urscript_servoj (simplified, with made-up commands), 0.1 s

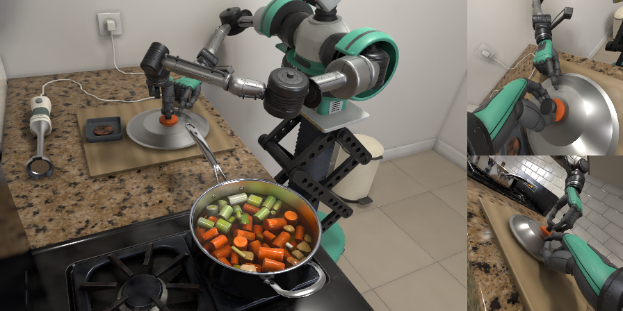R joints 46 76 -60 133 -147 23 -141, 454 -117 926, 35 31 -89, 68 57 46, 0, tips 33 78 95, 29 111 121, 5 40 64, -10 37 59, -22 37 54. L joints 93 15 -79 60 116 -81 -67, 539 -30 993, 0 -1 -100, 35 94 -1, 30, tips 19 -24 124, 24 -71 125, 5 -69 125, -10 -43 56, -22 -42 51. Torso joints 249. Base. Camera 800 932 1521, -38 -73 -57, -91 42 7
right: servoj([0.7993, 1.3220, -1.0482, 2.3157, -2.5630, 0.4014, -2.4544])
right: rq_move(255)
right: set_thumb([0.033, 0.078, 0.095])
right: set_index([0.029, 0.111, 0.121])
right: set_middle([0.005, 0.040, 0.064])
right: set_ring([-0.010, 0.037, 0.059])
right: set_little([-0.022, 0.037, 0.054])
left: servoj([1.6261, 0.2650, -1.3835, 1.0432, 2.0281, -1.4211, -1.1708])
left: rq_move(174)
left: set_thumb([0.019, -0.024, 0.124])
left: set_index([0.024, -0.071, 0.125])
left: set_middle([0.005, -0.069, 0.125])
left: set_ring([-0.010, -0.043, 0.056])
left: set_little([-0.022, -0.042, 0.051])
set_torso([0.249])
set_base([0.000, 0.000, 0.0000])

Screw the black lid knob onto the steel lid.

right: servoj([0.8030, 1.3188, -1.0509, 2.3135, -2.5576, 0.4142, -2.4583])
right: set_thumb([0.033, 0.079, 0.094])
right: set_index([0.027, 0.106, 0.123])
right: set_little([-0.022, 0.037, 0.055])
left: servoj([1.6277, 0.2641, -1.3817, 1.0410, 2.0305, -1.4276, -1.1773])
left: rq_move(213)
left: set_thumb([0.015, -0.064, 0.106])
left: set_index([0.021, -0.047, 0.117])
left: set_middle([0.005, -0.049, 0.116])
left: set_ring([-0.010, -0.042, 0.056])
left: set_little([-0.021, -0.042, 0.051])
set_base([0.000, 0.000, -0.0001])
